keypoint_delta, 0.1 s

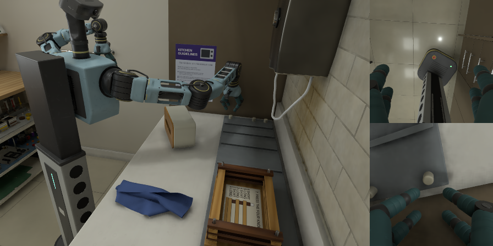R 259 493 1195, 11 97 22, -89 0 46, 30, tips 18 -23 131, 19 23 131, -19 23 131, -19 -23 131. L -442 341 1360, 0 100 0, 98 0 -17, 112, tips 19 66 131, 19 -66 131, -19 -66 131, -19 66 131. Base. Camera 563, 1 45 90, 100 -2 0

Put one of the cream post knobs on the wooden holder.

R502508500503499497495500501t500500500i500500500m500500500r500500500 L500500500500500500500500500 B500500500
